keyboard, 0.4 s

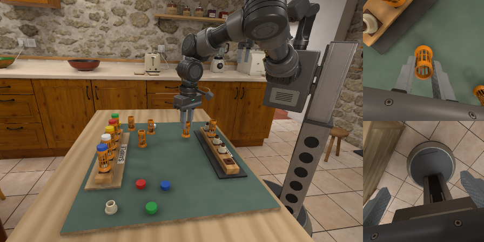R 361 79 1147, 0 100 0, 58 0 82, 110. L 33 297 682, 0 100 0, -71 0 -70, 25. Base. Camera 1222, 2 38 92, 100 -5 0

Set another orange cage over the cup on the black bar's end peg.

L> d60 r50 w27 x3
